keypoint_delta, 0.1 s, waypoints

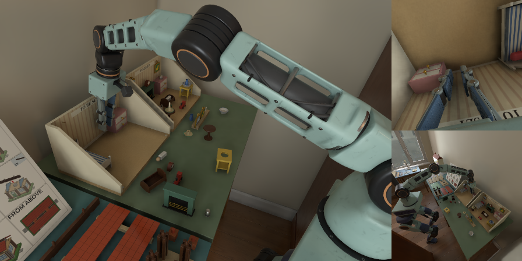R -248 484 684, -16 98 6, -35 0 -94, 20. Base. Camera 557, 6 58 81, 100 -10 0

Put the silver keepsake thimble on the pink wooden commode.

R504493491501500500501500500 B500500500
